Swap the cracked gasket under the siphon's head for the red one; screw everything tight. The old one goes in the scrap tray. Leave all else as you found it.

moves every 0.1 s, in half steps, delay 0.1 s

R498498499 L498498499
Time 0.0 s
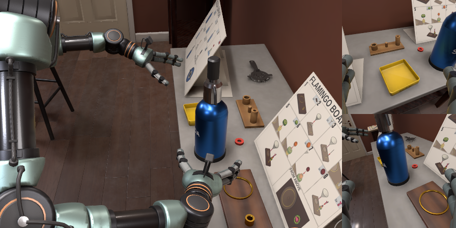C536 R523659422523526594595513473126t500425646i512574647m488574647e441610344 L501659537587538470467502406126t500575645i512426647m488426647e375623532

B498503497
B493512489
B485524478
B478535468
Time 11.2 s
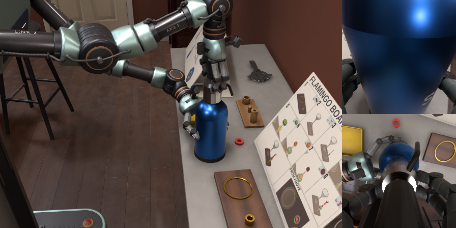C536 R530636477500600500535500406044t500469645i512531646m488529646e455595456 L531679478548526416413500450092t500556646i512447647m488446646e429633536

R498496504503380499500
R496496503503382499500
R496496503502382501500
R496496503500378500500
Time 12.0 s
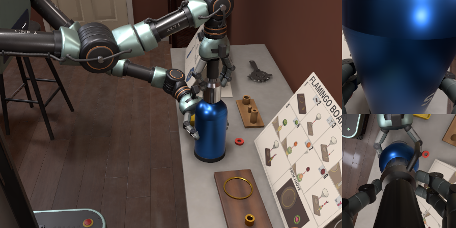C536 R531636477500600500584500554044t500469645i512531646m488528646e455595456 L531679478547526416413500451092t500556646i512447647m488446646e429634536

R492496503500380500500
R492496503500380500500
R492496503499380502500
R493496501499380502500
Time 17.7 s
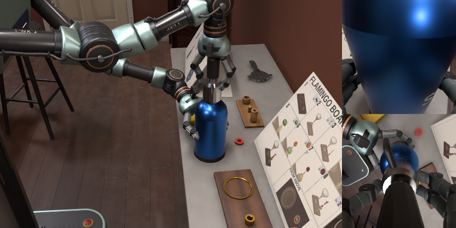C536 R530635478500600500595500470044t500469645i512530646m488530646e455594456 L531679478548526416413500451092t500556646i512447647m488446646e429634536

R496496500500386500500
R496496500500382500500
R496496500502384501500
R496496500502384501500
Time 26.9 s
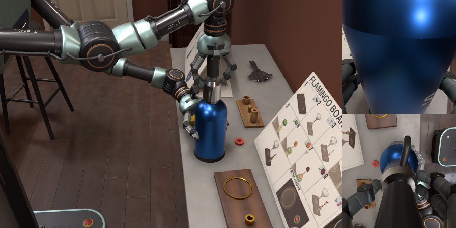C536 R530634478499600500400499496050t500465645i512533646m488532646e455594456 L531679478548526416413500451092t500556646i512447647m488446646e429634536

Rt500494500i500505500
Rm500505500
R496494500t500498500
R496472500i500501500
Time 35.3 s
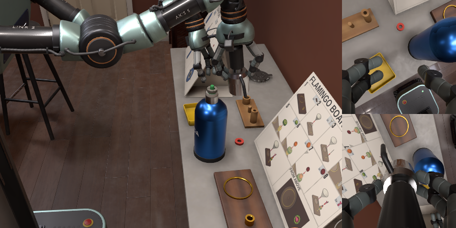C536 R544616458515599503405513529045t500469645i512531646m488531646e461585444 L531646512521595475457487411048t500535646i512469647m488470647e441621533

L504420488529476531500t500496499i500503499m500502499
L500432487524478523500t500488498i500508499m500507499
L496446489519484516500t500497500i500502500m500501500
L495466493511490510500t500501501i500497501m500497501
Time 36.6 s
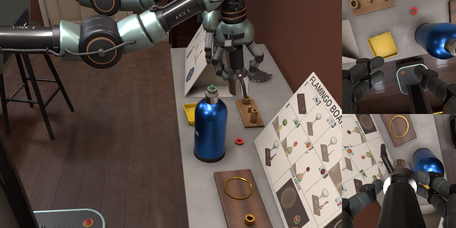C536 R544616458515599503405513529045t500469645i512531646m488531646e461585444 L532629509500600499477499403043t500530646i512470647m488470647e455587527

hold
B500500498
B499500487
B498500470
B497500453
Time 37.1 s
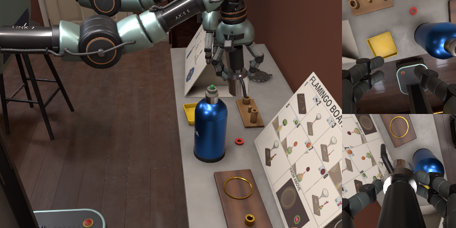C536 R544616456515599502406513530045t500469645i512531646m488531646e460585443 L532629507500600499476499403043t500530646i512470647m488470647e456588526

R493496492501500498500 L492496494503500499500 B496500446
L493498496 B496500447
R494496499 B497500461
B499500479
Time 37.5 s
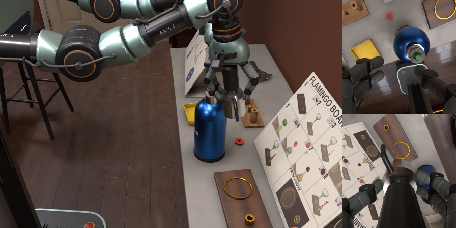C536 R536616430516599500411514543045t500469645i512531646m488531646e451586430 L531629483500600500462500407043t500531646i512470647m488470647e458588513

hold
hold
hold
hold
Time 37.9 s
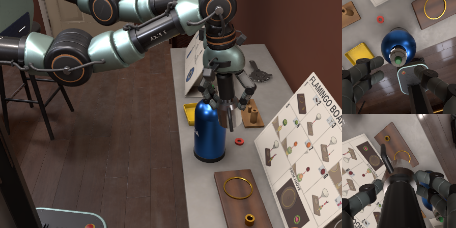C536 R533616425515599500412514546045t500469645i512531646m488531646e449585427 L531629478500600500459500409043t500531646i512470647m488470647e459588509

hold
L492496498
hold
hold
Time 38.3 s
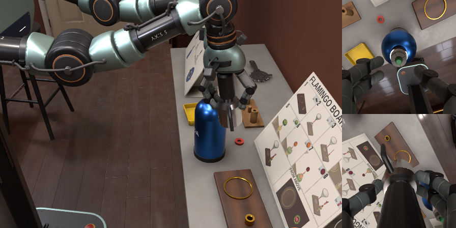C536 R533616424516599500412514546045t500469645i512531646m488531646e449586427 L531629477500600500459500409043t500531646i512470647m488470647e459588509

hold
hold
L493512501t500499500i500501500m500501500
L493526501
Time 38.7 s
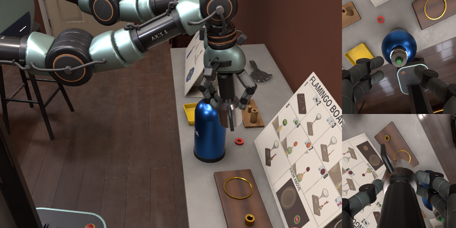C536 R534616425515599500412514546045t500469645i512531646m488531646e449586427 L531629477500600500459500409043t500531646i512470647m488470647e459588509

L493536501
L494536504
L494534504
L495524502
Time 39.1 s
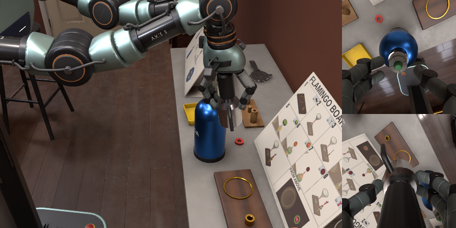C536 R534616424516599500412514546045t500469645i512531646m488531646e449586427 L530636477500600500459500409042t500530646i512471647m488471647e458591509

Rt500525492i500478494m500480495 L495512502
hold
L495496502
Lt500495500i500505500m500505500
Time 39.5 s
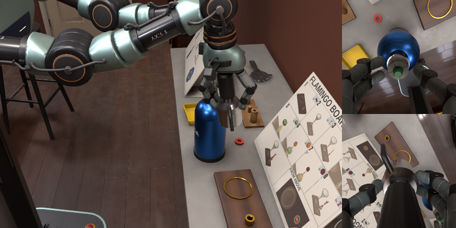C536 R534616424516599500412514546045t500469645i512531646m488531646e449586427 L530639477500600500459500409041t500530646i512471647m488471647e458593509

Lt500488500i500513500m500512500
Lt500487500i500513500m500512500
Lt500498499i500502499m500502499
Lt500496498i500503498m500503498
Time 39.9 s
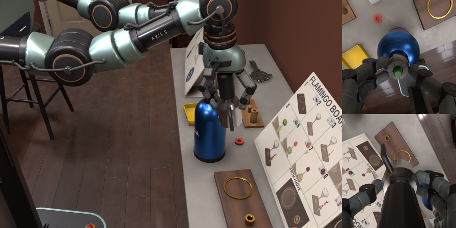C536 R534616425516599500412514546045t500469645i512531646m488531646e449586427 L530639477500600500459500409024t500521646i512480647m488480647e458593509

Lt500493497i500505498m500505498
Lt500491497i500507498
Lm500506499
L495494502
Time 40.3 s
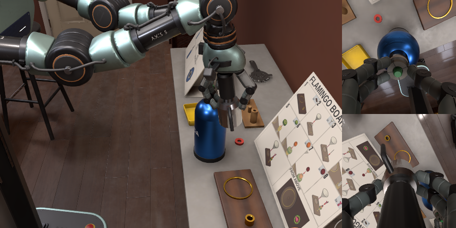C536 R534616424516599500412514546045t500469645i512531646m488531646e449586427 L530639477500600500459500409022t500520645i512481646m488480646e458593509

L495480502
L495466502
L494458504
L494462504
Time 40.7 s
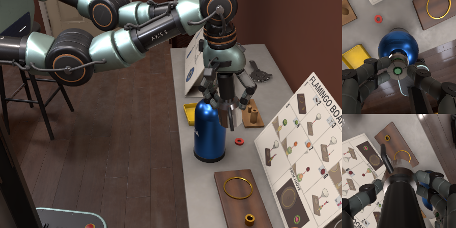C536 R534616425515599500412514546045t500469645i512531646m488531646e449586427 L530636477500600500459500409022t500519645i512481646m488481646e458591509

L496476503
L495490502
hold
hold
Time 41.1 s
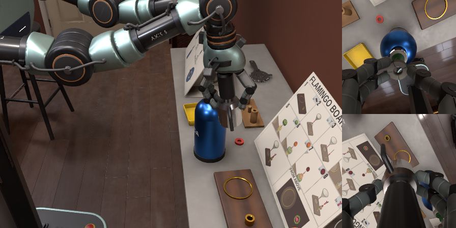C536 R533616424516599500412514546045t500469645i512531646m488531646e449586427 L530631477500600500459500409022t500519645i512481646m488481646e459589509

L503492517496498494500
L509488536494496486500
L515490559491494478500
L517498576490492470500
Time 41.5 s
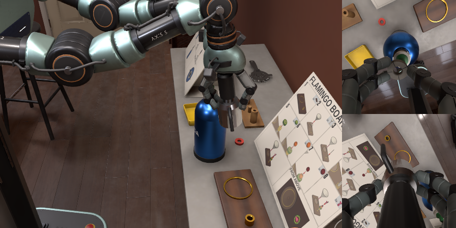C536 R534616424515599500412514546045t500469645i512531646m488531646e449586427 L532630480504600498460500408022t500519645i512481646m488481646e458594510

L512520587491490469500
L502544589491488469500
L491564580491488469500
L482578571492488471500
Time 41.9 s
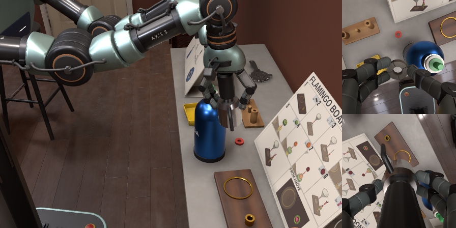C536 R534616425515599500412514546045t500469645i512531646m488531646e449586427 L535634496526596492467502406022t500519645i512481646m488481646e451615518

L477584562494490477500
L475588559495490479500
L474590556495488484500
L475588554496488489500
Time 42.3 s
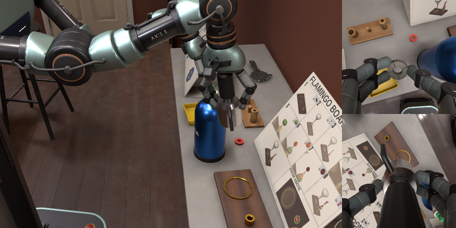C536 R533616425515599500412514546045t500469645i512531646m488531646e449585427 L532649508542590490473502404022t500519645i512481646m488481646e436634528

L476588555498488495500
L477586554498490499500
L478584552498490504500
L484574544499490506500
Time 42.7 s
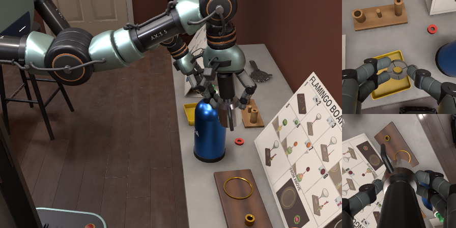C536 R533616425515599500412514546045t500469645i512531646m488531646e449585427 L527670521548587492483501402022t500519645i512481646m488481646e424643538

L492558529501492507500
L495540513502496505500
L496522503
hold
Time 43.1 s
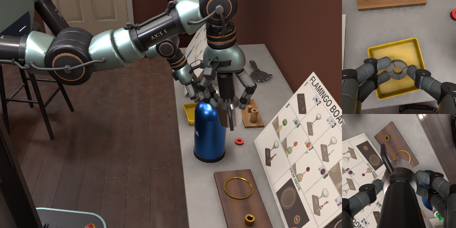C536 R534616425516599500412514546045t500469645i512531646m488531646e449585427 L525683528545589495488500401022t500519645i512481646m488481646e421645543

hold
hold
hold
hold
L501496498t500493498m500507498
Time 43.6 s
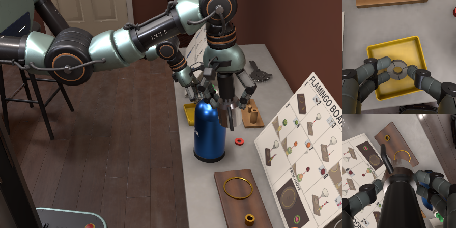C536 R533616425516599500412514546045t500469645i512531646m488531646e449585427 L525684528544589495488501401022t500519645i512481646m488481646e421645543

hold
hold
hold
L498512499
